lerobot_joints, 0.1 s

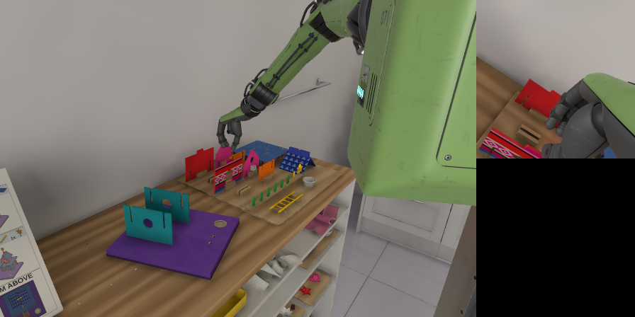R joints -56 95 69 2 120, 368 -680 1041, 4 -2 -100, 86 -51 4, 17, tips 15 31 124, 24 63 125, 6 63 125, -10 40 66. Torso joints 901. Base. Camera 211 351 1439, 11 -91 -39, -99 -13 3
{"j1.pos": -56.3, "j2.pos": 95.2, "j3.pos": 69.2, "j4.pos": 2.0, "j5.pos": 120.0, "grip.pos": 18, "thumb_x.pos": 15.1, "thumb_y.pos": 30.6, "thumb_z.pos": 124.1, "index_x.pos": 23.6, "index_y.pos": 63.1, "index_z.pos": 125.2, "middle_x.pos": 6.1, "middle_y.pos": 63.0, "middle_z.pos": 124.7, "ring_x.pos": -9.9, "ring_y.pos": 40.5, "ring_z.pos": 65.9, "t1.pos": 900.9, "forward.pos": 0.0, "left.pos": 0.0, "turn_left.pos": 0.0}

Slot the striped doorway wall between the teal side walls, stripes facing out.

{"j1.pos": -56.2, "j2.pos": 95.2, "j3.pos": 69.0, "j4.pos": 2.2, "j5.pos": 119.9, "grip.pos": 18, "thumb_x.pos": 15.2, "thumb_y.pos": 30.5, "thumb_z.pos": 124.2, "index_x.pos": 23.6, "index_y.pos": 62.4, "index_z.pos": 125.2, "middle_x.pos": 6.1, "middle_y.pos": 62.4, "middle_z.pos": 124.7, "ring_x.pos": -9.9, "ring_y.pos": 41.0, "ring_z.pos": 65.5, "t1.pos": 897.5, "forward.pos": 0.0, "left.pos": 0.0, "turn_left.pos": 0.0}
